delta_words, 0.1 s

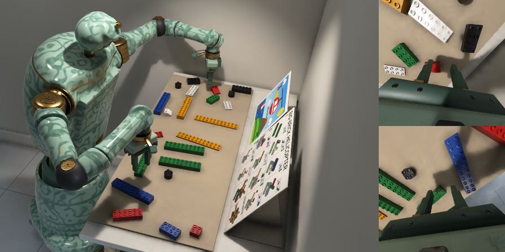R -99 1002 1084, 1 100 -1, -71 0 -71, 43. L 169 1017 1731, 0 100 0, -6 1 100, 43. Base. Camera 1084, 4 60 80, 100 -7 0

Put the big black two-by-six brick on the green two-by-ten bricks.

R right 0 L right 0 tipaway 0 B497516444
